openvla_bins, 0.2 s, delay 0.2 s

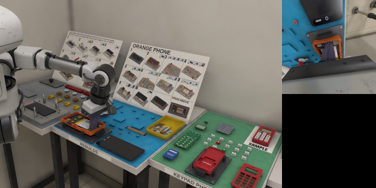R -182 121 1021, -25 82 51, -59 29 -76, 0. Base. Camera 550, 3 -92 -39

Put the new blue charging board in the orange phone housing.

128 128 128 128 128 128 35 128 128 128
